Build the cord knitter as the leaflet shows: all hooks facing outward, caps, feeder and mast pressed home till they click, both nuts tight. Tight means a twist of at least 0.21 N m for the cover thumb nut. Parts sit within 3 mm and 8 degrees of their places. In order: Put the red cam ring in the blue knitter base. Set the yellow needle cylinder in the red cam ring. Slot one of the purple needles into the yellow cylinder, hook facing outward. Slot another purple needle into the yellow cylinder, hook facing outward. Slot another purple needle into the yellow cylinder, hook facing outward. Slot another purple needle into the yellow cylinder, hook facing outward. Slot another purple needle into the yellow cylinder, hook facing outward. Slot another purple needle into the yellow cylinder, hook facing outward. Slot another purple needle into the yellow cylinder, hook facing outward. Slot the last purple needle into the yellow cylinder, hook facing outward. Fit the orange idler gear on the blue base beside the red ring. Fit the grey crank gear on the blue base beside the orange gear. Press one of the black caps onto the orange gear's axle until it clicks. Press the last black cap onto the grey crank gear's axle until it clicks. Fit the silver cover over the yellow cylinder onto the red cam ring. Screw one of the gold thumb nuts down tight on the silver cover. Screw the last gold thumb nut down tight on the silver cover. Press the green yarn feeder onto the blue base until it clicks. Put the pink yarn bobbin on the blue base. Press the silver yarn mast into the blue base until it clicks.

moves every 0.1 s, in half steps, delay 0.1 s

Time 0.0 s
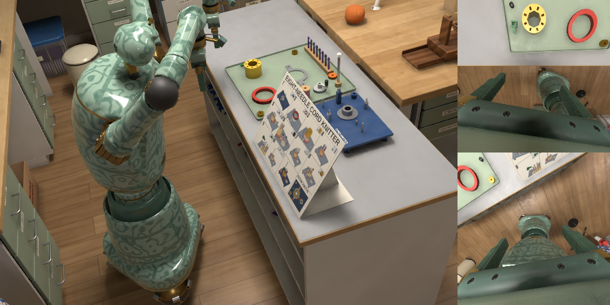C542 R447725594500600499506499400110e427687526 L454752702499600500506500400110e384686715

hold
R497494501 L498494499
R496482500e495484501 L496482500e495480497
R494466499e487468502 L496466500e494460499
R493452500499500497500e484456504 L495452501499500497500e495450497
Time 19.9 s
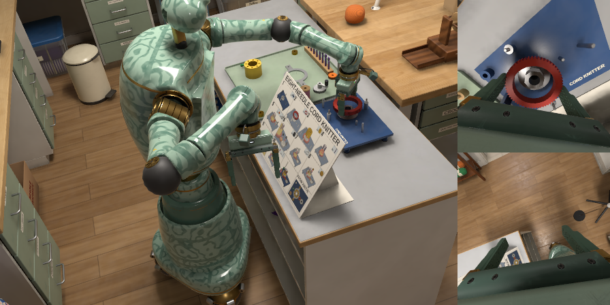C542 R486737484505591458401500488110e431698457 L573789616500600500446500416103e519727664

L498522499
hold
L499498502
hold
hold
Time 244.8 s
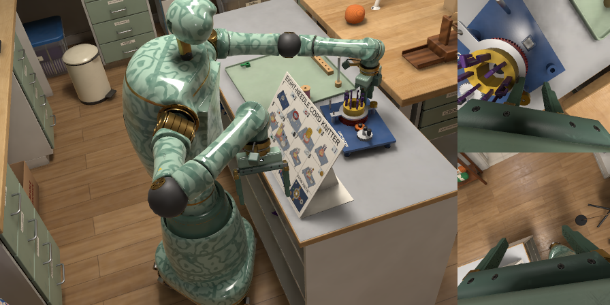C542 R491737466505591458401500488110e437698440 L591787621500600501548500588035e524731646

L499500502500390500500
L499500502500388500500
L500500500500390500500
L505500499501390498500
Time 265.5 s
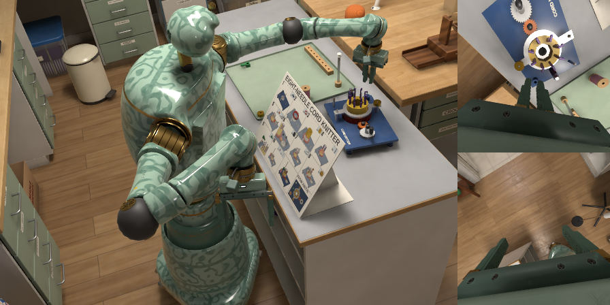C542 R478737446500591457400500500110e421698426 L592765621499600501415499553013e527721650

L506496494500464500500
L506498494500460500500
L506498494500458500500
L505498496500458500500
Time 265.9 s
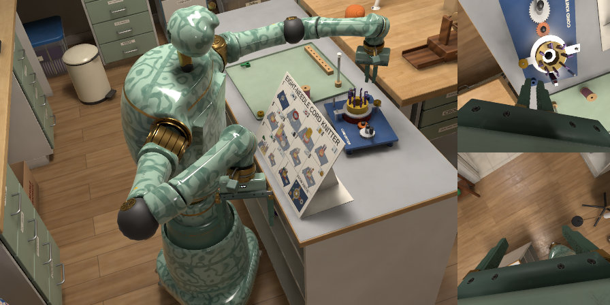C542 R478737446500591457400500500110e421698426 L594765620499600501404499527013e528719648

L505498496500458500500
L505498496498458499500
L505500496498458499500
L505500496500460500500
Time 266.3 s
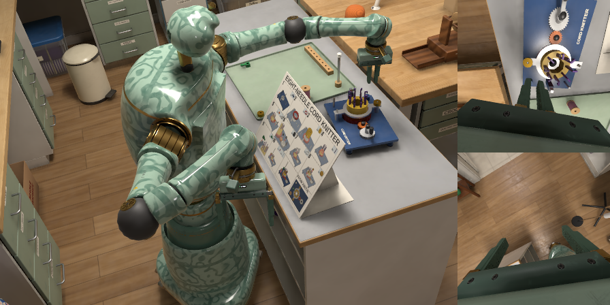C542 R478737446500591457400500500110e421698426 L595765619499600500400499494013e529718647

L505500496500460500500
L505502496500458500500
L502502497500458500500
L502500497500460500500
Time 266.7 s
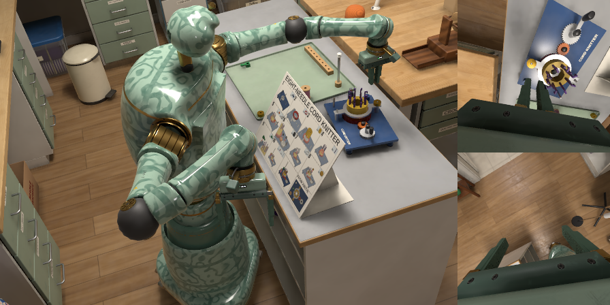C542 R478737446500591457400500500110e421698426 L596765618499600500407500463013e530718645

L504502498500460500524
L504502498500458500500
L503502495498458499500
L502502497498460499500
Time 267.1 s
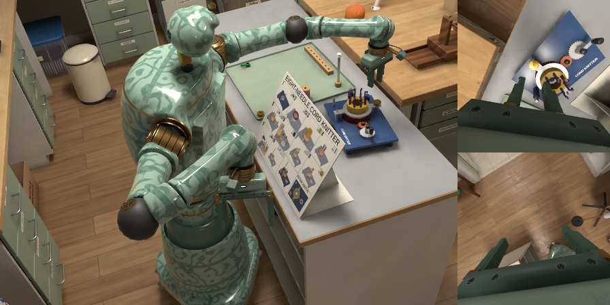C542 R478737446500591458400500500110e421698426 L597766617500600500424500435037e530717644

L503502499500458500500
L504502498500456500500
L502504497500456500500
L501504498500456500500
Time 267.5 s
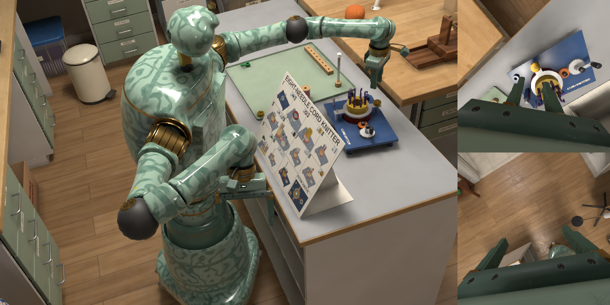C542 R478737446500591458400500500110e421698426 L598767617500600500449500414037e530717643

L501504498500456500500
L502504497500454500500
L504504498500452500500
L503504499500450500500e503490495
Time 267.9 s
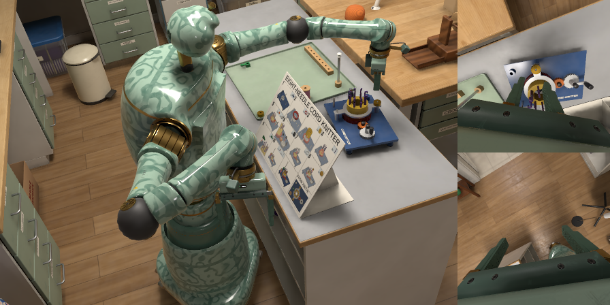C542 R478737446500591457400500500110e421698426 L598768616500600500483500401037e531716642

L501504498500450500500
L501504498498448499500
L501506498498446499500
L501506498499444502500
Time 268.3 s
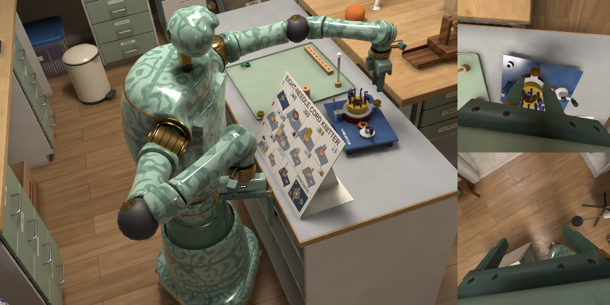C542 R478737446500591458400500500110e421698426 L599769616501600500523500403037e531715642

L501506498499442502500
L503506499500440500500
L501508498500438500500
L501510498500434500500
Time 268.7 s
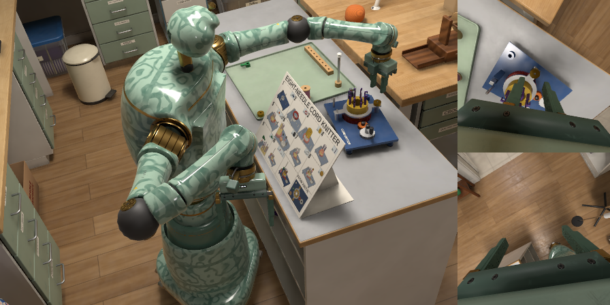C542 R478737446500591457400500500110e421698426 L600771615500600500563500423037e531715640

L501510498500430500500
L501512498500428500500
L500514500500426500500
L500514500500434500500
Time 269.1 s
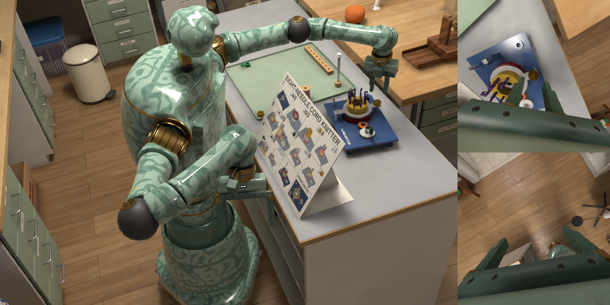C542 R478737446500591458400500500110e421698426 L600774615500600500594500467037e532715639

L500514500500446500500e504496493
L500520500500466500500
L498524499500484500500
L497516501
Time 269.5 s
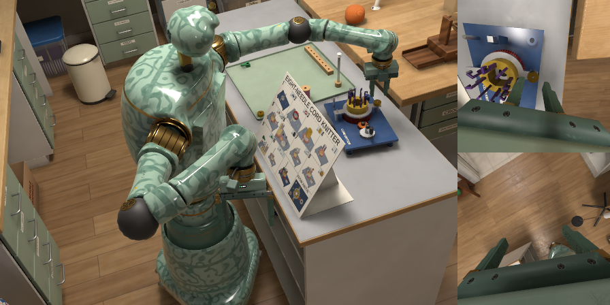C542 R478737446500591458400500500110e421698426 L600778615500600501600500501037e532716638

L499504502
hold
hold
hold
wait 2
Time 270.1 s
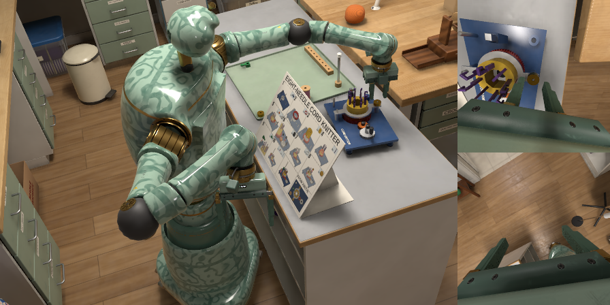C542 R478737446500591458400500500110e421698426 L600780615500600501600500502037e532716638

L498510499500500500497
L498522496
L499528497
L500526500
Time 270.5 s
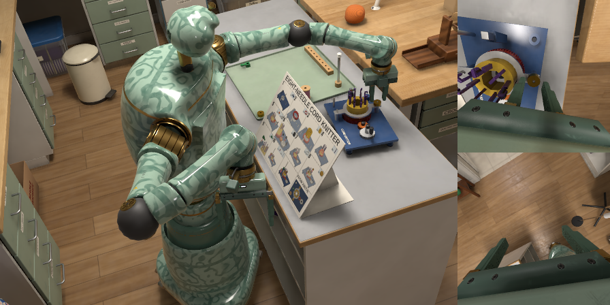C542 R478737446500591458400500500110e421698426 L600784614500600501600500502034e532718637

L500514500
hold
hold
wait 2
L497498501499500502479
